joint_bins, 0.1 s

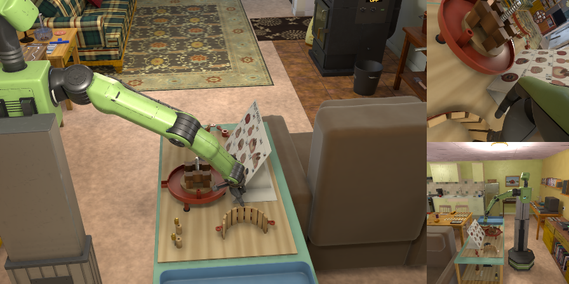R joints -54 62 55 21 47, 91 -678 125, -14 -33 -94, 98 7 -17, 13, tips 15 27 124, 15 67 125, 6 44 74, -10 41 66. Torso joints 930. Base. Camera -1185 -456 1292, 82 -8 -57, -10 -99 -1

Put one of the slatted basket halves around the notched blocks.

136 123 115 141 121 36 128 128 128 128 128 128 128 128 128 128 128 128 128 128 128 128
